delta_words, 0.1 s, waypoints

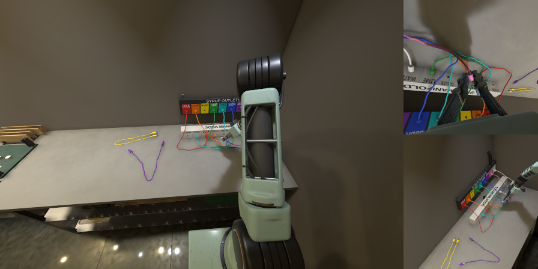R 153 621 612, -35 87 36, -72 0 -70, 14. Base. Head -4 44. Camera 756, 0 69 72, 100 0 0

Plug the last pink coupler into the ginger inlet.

R left 4 up 1 away 13 cw 9 close 14 B500500500 E501501
